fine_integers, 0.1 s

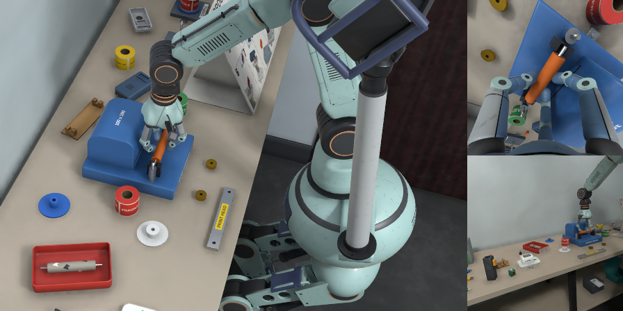R 379 73 84, 0 0 -100, 100 -6 0, 25, tips 0 -22 146, 17 11 145, -17 11 145. Camera 182 1252 1354, 1 -68 -73, -98 -16 13
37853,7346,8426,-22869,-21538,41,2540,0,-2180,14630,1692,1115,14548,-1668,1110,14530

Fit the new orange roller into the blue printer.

37798,7321,7585,-22782,-21594,109,1055,0,-1310,14318,992,523,14221,-889,498,14132
